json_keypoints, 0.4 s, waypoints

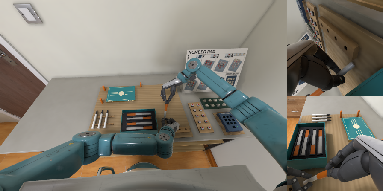R 451 -155 931, -58 12 -80, 44 88 -19, 0, tips 14 41 124, 23 49 125, 6 49 124. L 379 -145 846, 82 21 -54, -12 97 19, 0, tips 15 -36 124, 16 -57 125, 7 -45 62. Base. Camera 132 -4 1392, 62 -4 -78, -6 -100 0
{"right": {"points": [521.1, -168.8, 1027.3, 446.9, -163.6, 932.6, 455.7, -146.1, 928.8], "thumb": [14.3, 41.0, 124.5], "index": [23.2, 49.2, 125.3], "middle": [5.9, 48.6, 123.6]}, "left": {"points": [281.5, -170.3, 910.9, 378.2, -135.7, 848.1, 380.6, -155.3, 844.2], "thumb": [15.3, -35.6, 124.4], "index": [16.0, -56.5, 125.3], "middle": [6.5, -45.0, 62.5]}, "base": [0.0, 0.0, 0.000]}

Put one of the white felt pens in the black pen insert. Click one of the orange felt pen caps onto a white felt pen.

{"right": {"points": [520.2, -169.3, 1023.4, 444.6, -164.9, 929.7, 453.2, -147.3, 925.7], "thumb": [16.5, 53.6, 120.4], "index": [22.2, 44.2, 123.3], "middle": [6.1, 44.3, 122.5]}, "left": {"points": [282.3, -170.5, 911.2, 379.0, -135.9, 848.5, 381.4, -155.4, 844.6], "thumb": [16.1, -47.2, 120.0], "index": [17.8, -46.3, 121.2], "middle": [6.5, -45.0, 62.3]}, "base": [-0.2, 0.0, 0.000]}
